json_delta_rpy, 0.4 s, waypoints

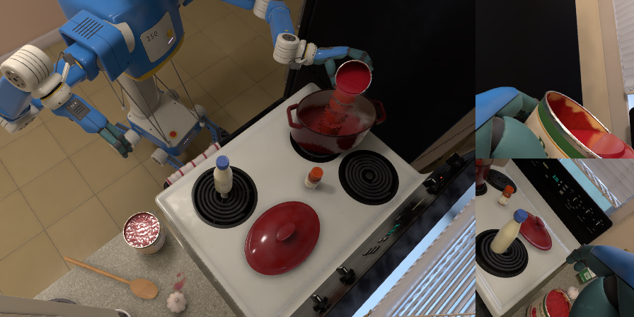R 389 -475 304, 0 0 -100, 100 0 0, 96, tips 15 -37 106, 21 130 107, 4 130 108. L 817 108 244, 87 -12 -48, -43 -68 -60, 93, tips 13 10 123, 20 -98 125, 3 -98 125. Base. Camera 882 -647 1048, -23 38 -90, 83 56 2

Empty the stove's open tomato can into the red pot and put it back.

{"right": {"position": {"x": -1.2, "y": -0.2, "z": 0.4}, "rotation": {"roll": -0.1, "pitch": -0.1, "yaw": 0.0}, "thumb": {"thumb_x": 0.0, "thumb_y": -0.3, "thumb_z": -0.2}, "index": {"index_x": -0.1, "index_y": 0.7, "index_z": 0.2}, "middle": {"middle_x": 0.1, "middle_y": 0.1, "middle_z": -0.3}}, "left": {"position": {"x": -2.4, "y": 7.0, "z": -0.4}, "rotation": {"roll": 10.3, "pitch": 0.5, "yaw": 0.1}, "grip": 0.82, "thumb": {"thumb_x": 2.7, "thumb_y": -30.4, "thumb_z": 4.1}, "index": {"index_x": -0.1, "index_y": 19.4, "index_z": 3.0}, "middle": {"middle_x": 0.7, "middle_y": 10.6, "middle_z": 0.0}}, "base": {"forward": -0.3, "left": -0.2, "turn_left": 0.0}}
